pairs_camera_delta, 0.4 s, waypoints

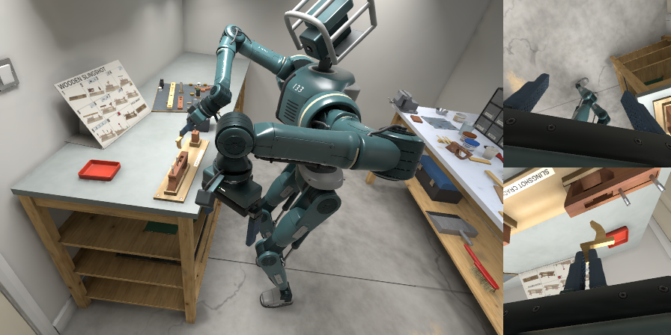R -257 -139 1019, -72 53 44, -18 48 -86, 7. L -47 115 555, -10 81 58, -76 -43 48, 110. Base. Camera 690, 10 -81 -58

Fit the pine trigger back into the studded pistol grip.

R: position x=+1 y=+34 z=-11 rotation rx=+6.1 ry=-3.3 rz=-3.3 grip=-7 | L: position x=+0 y=+0 z=+0 | base forward=+0 left=+0 turn_left=+0.0
